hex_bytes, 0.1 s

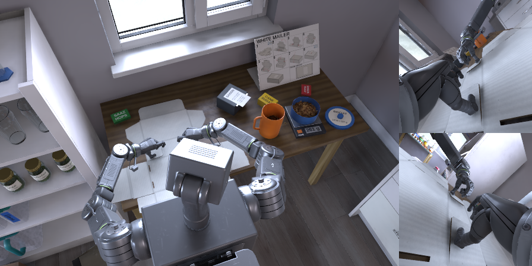R -111 1239 805, -50 86 -1, -86 -51 -2, 28, tips 14 11 90, 13 68 92, 5 37 62, -8 34 56, -18 33 50. L -226 1239 770, 43 86 26, -74 50 -45, 29, tips 16 -11 91, 13 -68 91, 5 -36 63, -9 -34 56, -18 -33 50. Base. Camera 1261, -3 82 57, 100 3 0

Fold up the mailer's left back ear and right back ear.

7F785B75981E803800A227F07F38048008008008008008008008008008008008007FA7A67567E18067FF9F8800800800800800800800800800800800800800800800800800800
